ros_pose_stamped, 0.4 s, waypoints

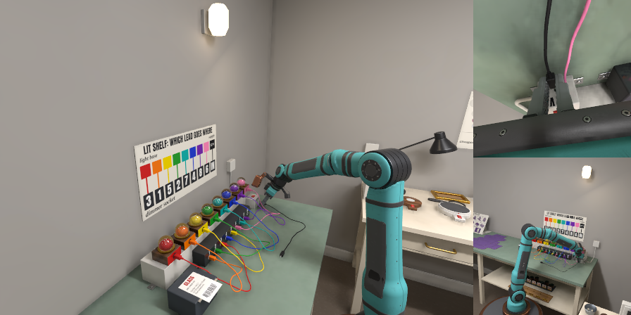R 725 -211 38, 48 14 -87, -28 96 0, 12. Camera 6 828 681, 64 -71 -29, -74 -67 1
pose: {position: {x: 0.7255, y: -0.2110, z: 0.0381}, orientation: {x: -0.135, y: 0.957, z: 0.035, w: 0.254}}
gripper: {position: 0.0118}

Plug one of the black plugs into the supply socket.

pose: {position: {x: 0.7411, y: -0.2057, z: 0.0380}, orientation: {x: -0.135, y: 0.957, z: 0.035, w: 0.254}}
gripper: {position: 0.0000}
